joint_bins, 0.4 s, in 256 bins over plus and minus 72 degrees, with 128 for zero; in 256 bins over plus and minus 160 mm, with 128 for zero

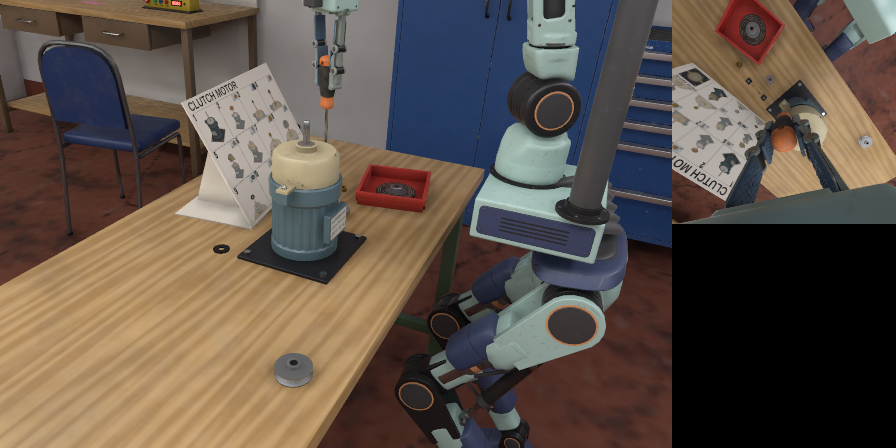R joints -29 5 -12 100 1 76 133, 420 121 342, 0 -1 -100, -90 44 0, 30. Torso joints 265. Base. Camera -41 1136 606, 35 -82 -46, -91 -41 4

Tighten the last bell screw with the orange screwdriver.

128 127 128 126 128 130 127 42 128 128 128 128
